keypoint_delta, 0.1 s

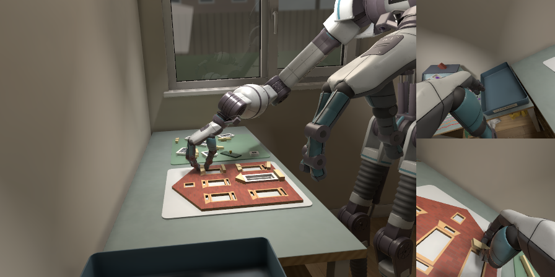R -41 379 1007, -4 100 0, -99 -4 -10, 11, tips 21 42 153, 30 73 154, 6 73 154. L 200 136 375, 0 100 0, 95 0 30, 119, tips 21 13 152, 30 -130 154, 6 -130 154. Base. Camera 418, -1 26 96, 100 5 0

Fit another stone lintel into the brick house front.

R498503501490500500511500502t500516495i499490496m500493497 L500500500 B500500500
